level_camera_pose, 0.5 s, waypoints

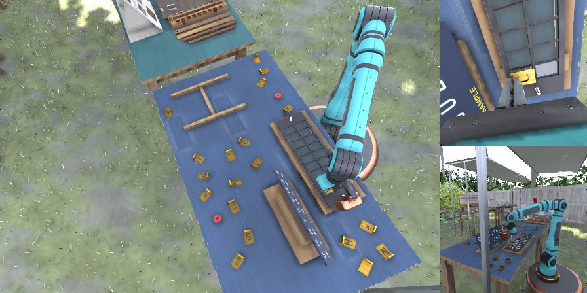R 303 1002 355, -1 100 1, 93 0 36, 3. Base. Camera 1918, -9 87 49, 99 10 0
R576750339499600501593500536003 B500500500

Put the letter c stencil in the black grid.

R576754338500600500593500537000
